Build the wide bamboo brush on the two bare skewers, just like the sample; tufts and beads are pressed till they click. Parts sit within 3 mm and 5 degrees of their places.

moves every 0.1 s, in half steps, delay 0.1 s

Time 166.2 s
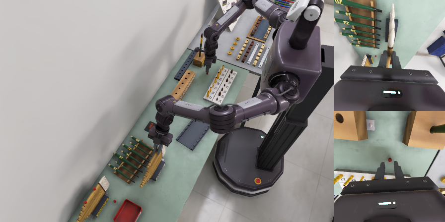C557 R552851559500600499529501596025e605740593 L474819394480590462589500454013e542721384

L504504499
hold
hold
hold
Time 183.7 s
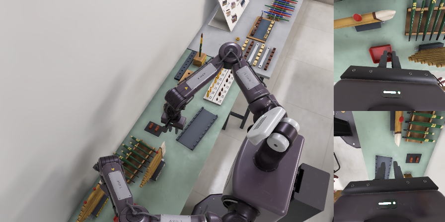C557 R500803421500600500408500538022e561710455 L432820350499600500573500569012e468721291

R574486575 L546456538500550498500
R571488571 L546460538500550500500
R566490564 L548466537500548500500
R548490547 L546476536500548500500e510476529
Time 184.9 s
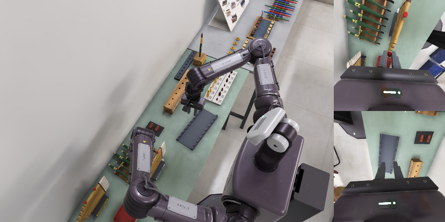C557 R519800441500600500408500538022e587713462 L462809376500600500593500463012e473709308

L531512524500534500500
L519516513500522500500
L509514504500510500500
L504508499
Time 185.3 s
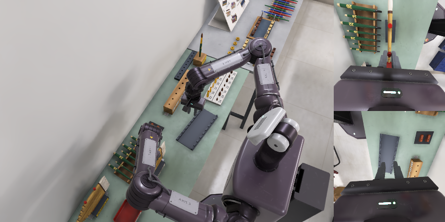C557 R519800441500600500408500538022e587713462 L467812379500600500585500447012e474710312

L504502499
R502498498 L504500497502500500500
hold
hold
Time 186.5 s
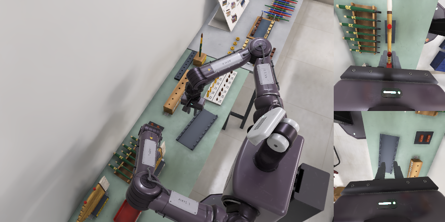C557 R519800440500600500408500538022e587713462 L467813380500600500584500446012e474711312

hold
L501502496
L501508496
L501514496
L500518498
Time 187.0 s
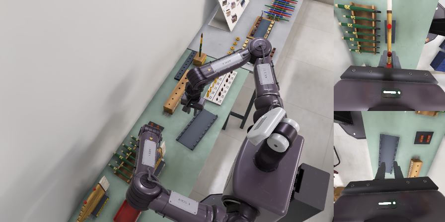C557 R519800440500600500408500538022e587713462 L467815379500600500584500446012e474712312

L500518498
L502518498e503506514
L504514497e502504512
L502506498500500502500
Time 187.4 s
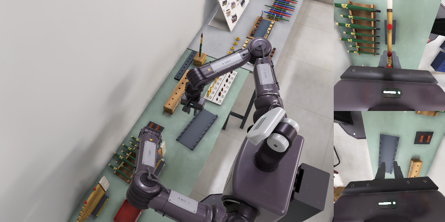C557 R519800440500600500408500538022e587713462 L467819380500600500584500446012e474713314

L502502498
L501500496
hold
hold
L501508496
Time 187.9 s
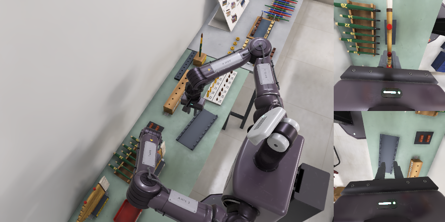C557 R519800440500600500408500538022e587713462 L467820379500600500584500446012e474713314

L503516493498500500500
L504518491
L504524491
R498500498 L502524491
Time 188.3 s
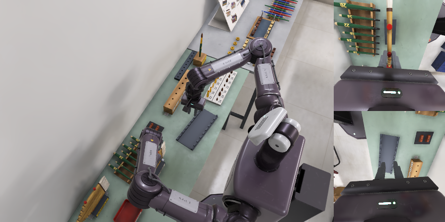C557 R520800440500600500408500538022e587713462 L467821379499600500584501446012e474714314

hold
hold
hold
L501504496
L500494500500500498510
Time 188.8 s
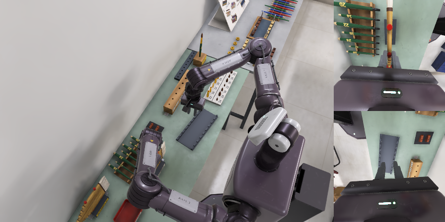C557 R519800440500600500408500538022e586713462 L467821379499600500584501446012e474714314

L500492502
L502492500
hold
hold
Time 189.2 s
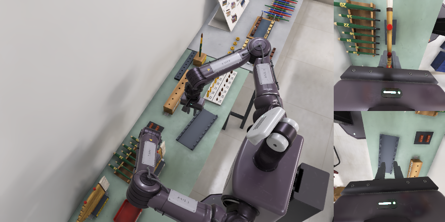C557 R519800440500600500408500538022e587713462 L467821380500600499585500447014e474714314

hold
hold
hold
hold
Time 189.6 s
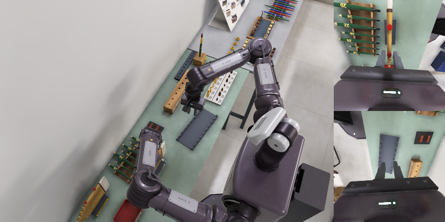C557 R519800440500600500408500538022e587713462 L467820380500600499584500446022e474714314

hold
L501482496500500500518
L503462495
L515440491
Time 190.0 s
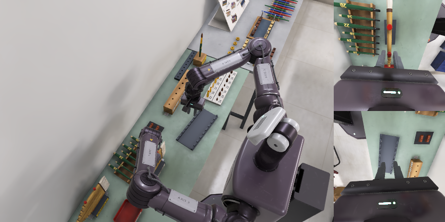C557 R519800440500600500408500538022e587713462 L467819380500600499584500446022e474713314

L533426481
L559428470e507452464
L582438459
L591450455
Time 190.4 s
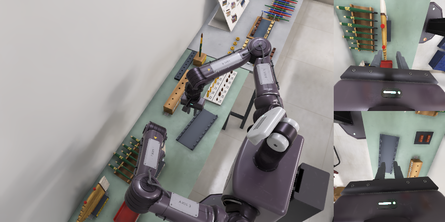C557 R519800440500600500408500538022e587713462 L476803375500600500584500446040e475702305

L587458458500500500500
L565470469
L541482480
L520492490
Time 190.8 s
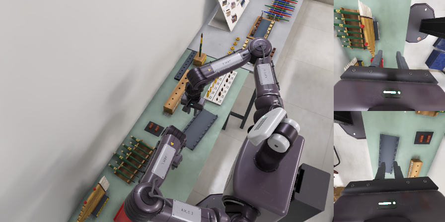C557 R519800440500600500408500538022e587713462 L491795368499600500584501446040e475699300

L507498495
Le502496502
hold
hold
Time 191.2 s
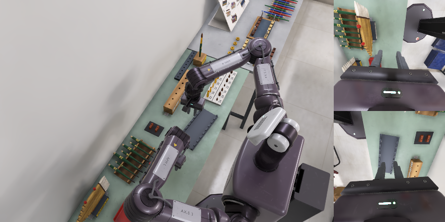C557 R519800440500600500408500538022e587713462 L494794367500600500584500447040e476698299

hold
hold
hold
hold
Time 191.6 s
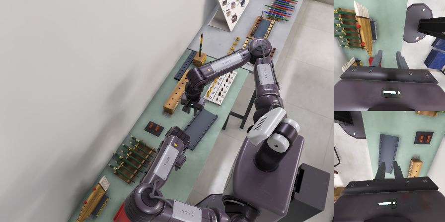C557 R519800440500600500408500538022e587713462 L494794367500600500584500446040e476698300

hold
hold
hold
hold
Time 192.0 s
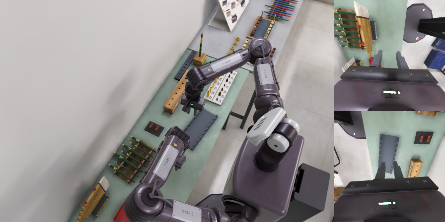C557 R519800440500600500408500538022e587713462 L494794367500600500584500446040e476698300

done
